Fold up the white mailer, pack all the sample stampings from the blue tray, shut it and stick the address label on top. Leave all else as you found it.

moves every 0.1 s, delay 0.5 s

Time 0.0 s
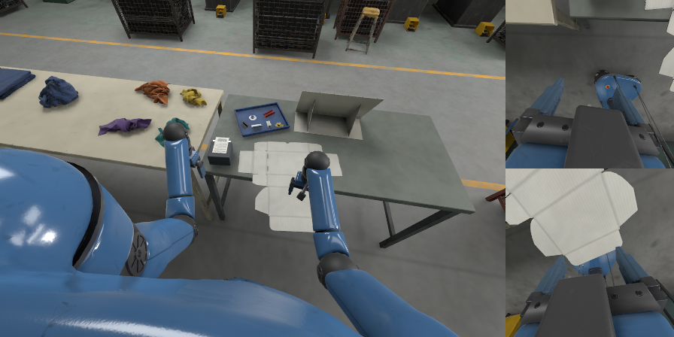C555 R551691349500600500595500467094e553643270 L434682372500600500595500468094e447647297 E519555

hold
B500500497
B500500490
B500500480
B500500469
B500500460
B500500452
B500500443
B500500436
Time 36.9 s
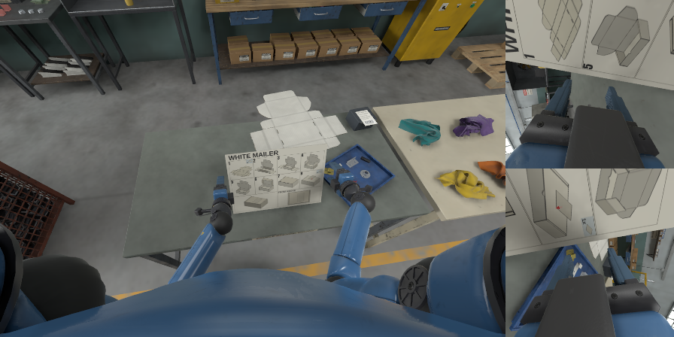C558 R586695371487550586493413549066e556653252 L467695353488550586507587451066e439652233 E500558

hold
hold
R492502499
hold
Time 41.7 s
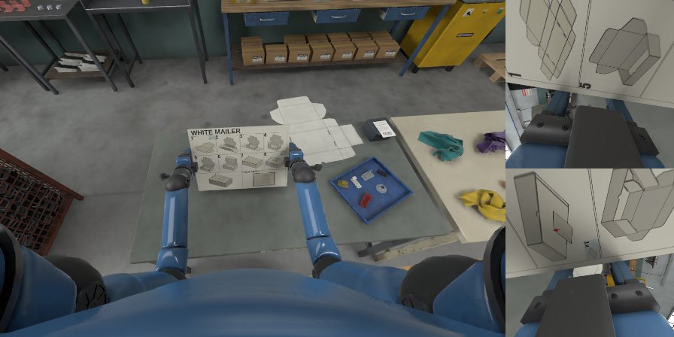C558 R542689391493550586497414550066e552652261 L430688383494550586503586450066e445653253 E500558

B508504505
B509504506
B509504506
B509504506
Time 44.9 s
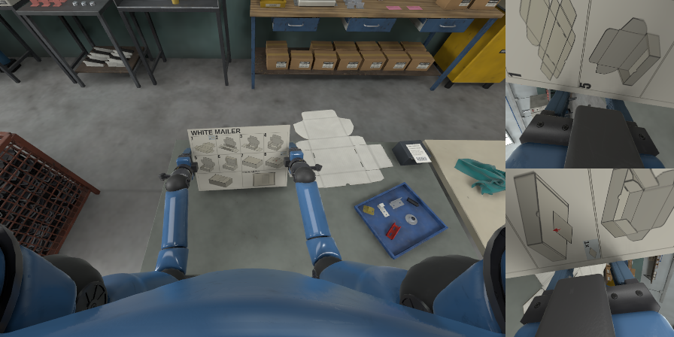C558 R542689391493550586497414550066e552652261 L430688383494550586503586450066e444653253 E500558

B503502502
B506503503
B507503504
B507503505
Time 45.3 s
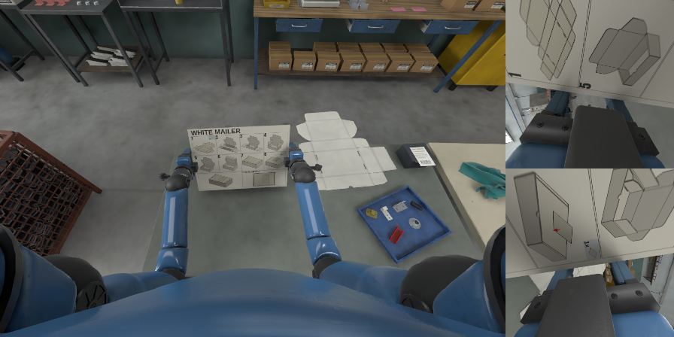C558 R542688391493550586497414550066e553652261 L430688383494550586503586450066e445653253 E500558

B506502504
hold
hold
hold
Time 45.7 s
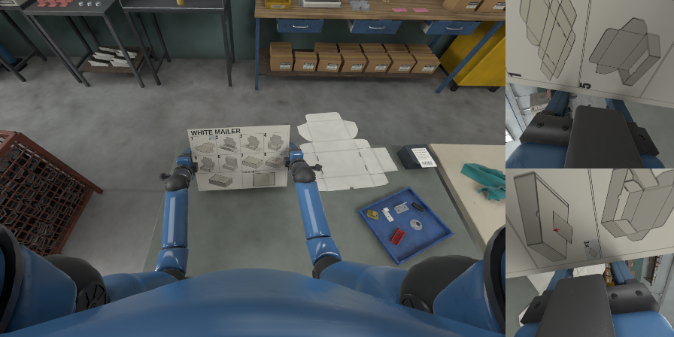C558 R542688392493550586497413550066e552652262 L430688384493550586503587450066e444653254 E500558

hold
hold
hold
hold
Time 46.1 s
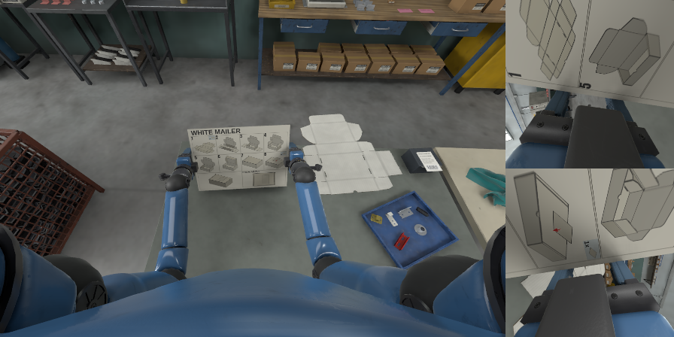C558 R542689391493550586497414550066e553652260 L430689383494550586503586450066e445653253 E500558

hold
hold
R490499499 L506498501
R477499506500501500500 L492499510500501500500
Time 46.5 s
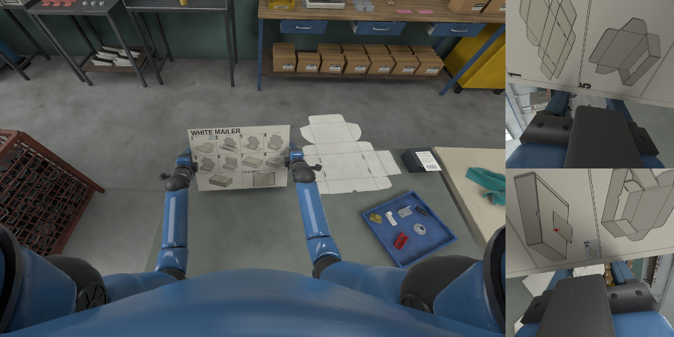C558 R542688392493550586497413550066e552652262 L430688383494550586503587450066e444653254 E500558

R462499513 L477500521500502500500
R455499518500502500500 L470500527500503499500
R454499518 L470500527
R454499517500502499500 L470501526500502500500
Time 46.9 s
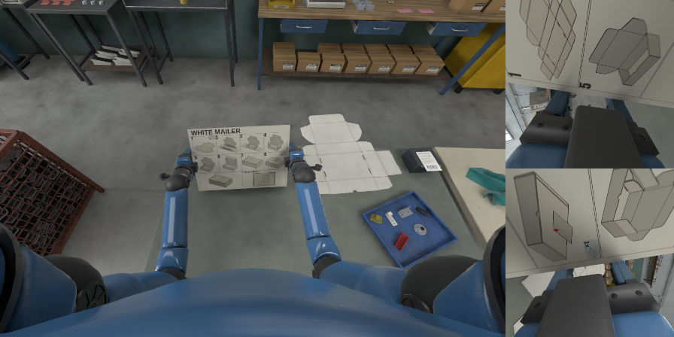C558 R542688391493550586497414550066e552652261 L430688383494550586503586450066e445653253 E500558

R455499516500502499500 L471501525500502500500
R455499516500502500500 L471501525500502499500
R455501516 L472504524500503499500
R458510515500501499500 L475513523
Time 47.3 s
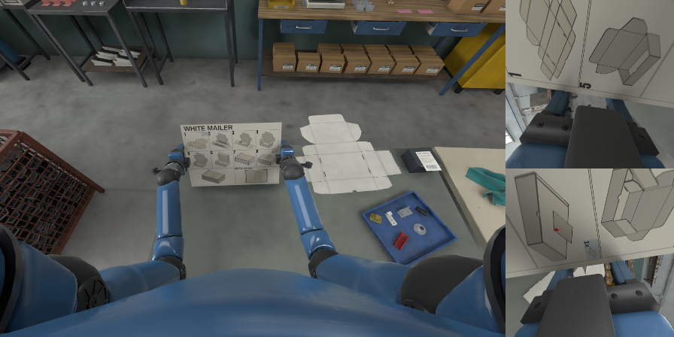C558 R531689396495550586498413550066e549651268 L419688391496550586502587450066e441652263 E500558

R464518513500501499500 L480521520500502499500
R475516507 L491519511
R485509501 L502513502
R492502498
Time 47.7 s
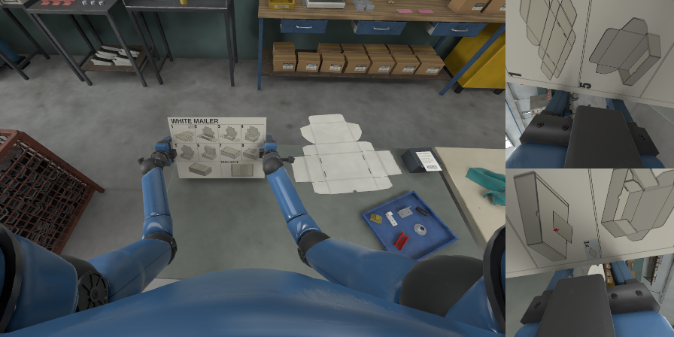C558 R515690404499550587500413550066e542647279 L403689402498550587500587450066e433647278 E500558

L510501498
hold
hold
hold
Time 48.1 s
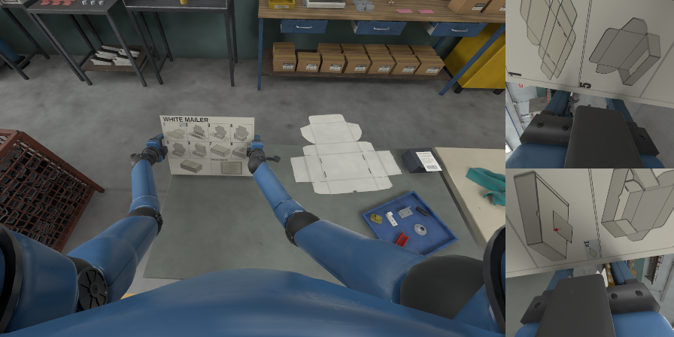C558 R504697409501550587501413550066e535640289 L392695410500550587499587450066e424638291 E500558

hold
R500492495 L500497496
R507486489 L492491491
R511480482 L488483481
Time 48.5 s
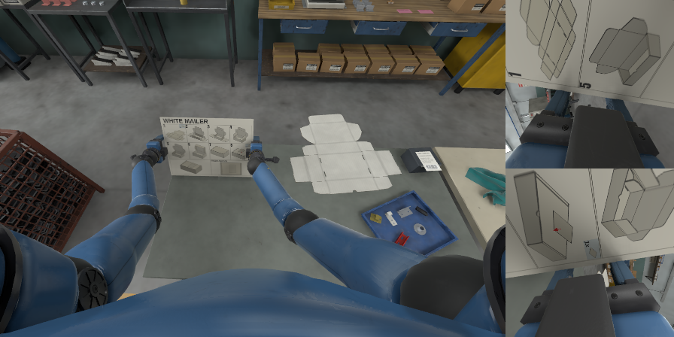C558 R503698409500550587501413550066e533640290 L391697410500550587499587450066e423637293 E500558

R510477474 L490477472
R507476471 L493475469
R507478473 L493476471
R504487484 L495486483
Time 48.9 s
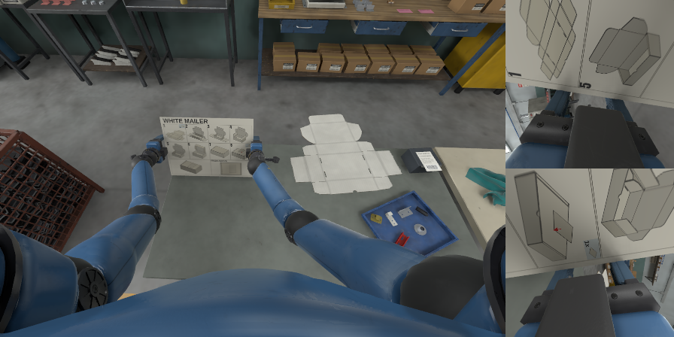C558 R503697408500550586501414550066e535641288 L391697409501550586499587450066e423638291 E500558

R501496496 L498496495
hold
L500501502
hold
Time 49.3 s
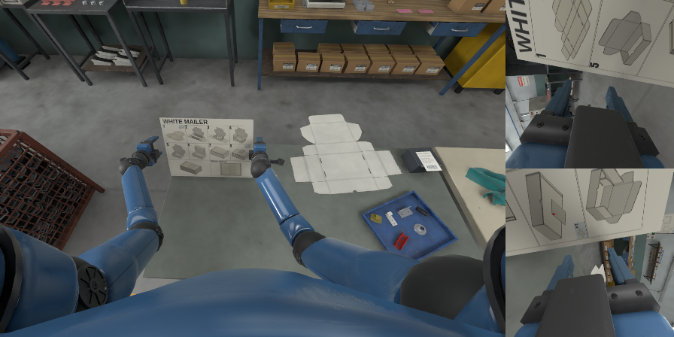C558 R507687398500550586500414550066e540647275 L387688399501550587499587450066e426644281 E500558

hold
R501498498 L500497498
hold
hold
